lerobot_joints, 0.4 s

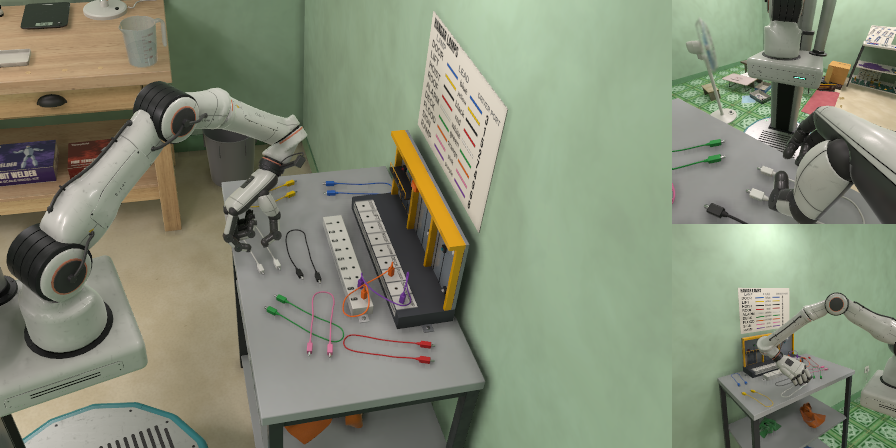R joints -24 53 75 -143 -121 79, 517 131 843, -2 -49 -87, -100 4 0, 11, tips 24 43 155, 25 90 157, 9 62 105, -14 57 94, -30 55 85. Torso joints 510. Base. Camera 66 -1074 2033, 37 66 -65, 89 -45 4
{"j1.pos": -24.2, "j2.pos": 52.8, "j3.pos": 75.1, "j4.pos": -143.2, "j5.pos": -120.8, "j6.pos": 79.2, "grip.pos": 8, "thumb_x.pos": 24.0, "thumb_y.pos": 43.5, "thumb_z.pos": 155.0, "index_x.pos": 24.6, "index_y.pos": 90.0, "index_z.pos": 156.8, "middle_x.pos": 9.1, "middle_y.pos": 62.1, "middle_z.pos": 105.1, "ring_x.pos": -13.9, "ring_y.pos": 57.5, "ring_z.pos": 93.9, "little_x.pos": -30.0, "little_y.pos": 55.0, "little_z.pos": 85.1, "t1.pos": 510.1, "forward.pos": 0.0, "left.pos": 0.0, "turn_left.pos": 0.0}

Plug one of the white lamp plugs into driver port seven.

{"j1.pos": -22.1, "j2.pos": 52.7, "j3.pos": 79.6, "j4.pos": -148.4, "j5.pos": -114.1, "j6.pos": 74.3, "grip.pos": 8, "thumb_x.pos": 24.1, "thumb_y.pos": 43.5, "thumb_z.pos": 155.0, "index_x.pos": 24.5, "index_y.pos": 89.8, "index_z.pos": 156.8, "middle_x.pos": 9.1, "middle_y.pos": 62.2, "middle_z.pos": 105.4, "ring_x.pos": -14.0, "ring_y.pos": 57.6, "ring_z.pos": 94.0, "little_x.pos": -29.5, "little_y.pos": 55.0, "little_z.pos": 85.2, "t1.pos": 510.1, "forward.pos": -0.1, "left.pos": 0.1, "turn_left.pos": 0.0}
